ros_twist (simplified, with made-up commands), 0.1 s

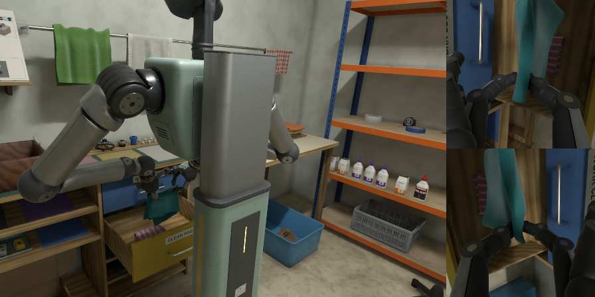R 394 -137 708, 50 31 -81, 85 -1 52, 1, tips 0 -11 144, 23 88 140, 0 7 145, -23 88 141. L 390 -18 706, 47 -39 -79, -86 0 -51, 1, tips 0 10 144, 23 -77 145, 0 -8 146, -23 -87 141. Base. Camera -668 562 1286, 70 -65 -29, -67 -74 6

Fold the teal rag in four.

right_twist: {linear: {x: -0.013, y: -0.002, z: -0.064}, angular: {x: -0.03, y: 0.21, z: 0.01}}
right_gripper: {position: 0.000}
right_thumb: {thumb_x: 0.000, thumb_y: 0.000, thumb_z: 0.000}
right_index: {index_x: 0.000, index_y: 0.000, index_z: 0.000}
right_middle: {middle_x: 0.000, middle_y: 0.000, middle_z: 0.000}
right_ring: {ring_x: 0.000, ring_y: 0.000, ring_z: 0.000}
left_twist: {linear: {x: -0.012, y: 0.003, z: -0.065}, angular: {x: -0.04, y: 0.16, z: -0.04}}
left_gripper: {position: 0.000}
left_thumb: {thumb_x: 0.000, thumb_y: 0.000, thumb_z: 0.000}
left_index: {index_x: 0.000, index_y: 0.000, index_z: 0.000}
left_middle: {middle_x: 0.000, middle_y: 0.000, middle_z: 0.000}
left_ring: {ring_x: 0.000, ring_y: 0.000, ring_z: 0.000}
cmd_vel: {linear: {x: 0.000, y: 0.000}, angular: {z: 0.00}}
